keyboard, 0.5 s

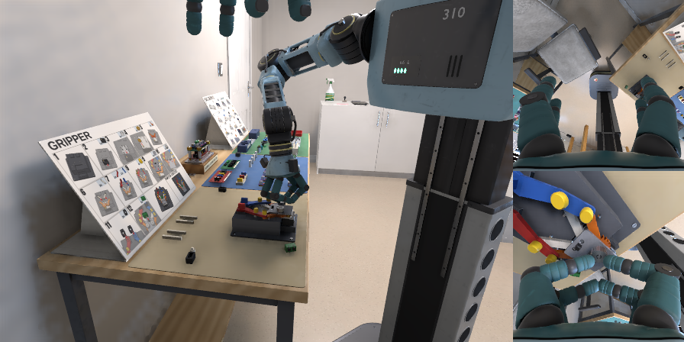R 80 338 688, 13 97 -20, 83 1 56, 9, tips 19 -12 109, 19 13 108, -19 6 108, -19 -6 108. L -17 -47 294, 0 100 0, -50 0 87, 112, tips 19 66 131, 19 -66 131, -19 -66 131, -19 66 131. Base. Camera 401, 0 33 94, 100 0 0

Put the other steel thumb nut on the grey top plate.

R> a21 w2 e58 l1 x9
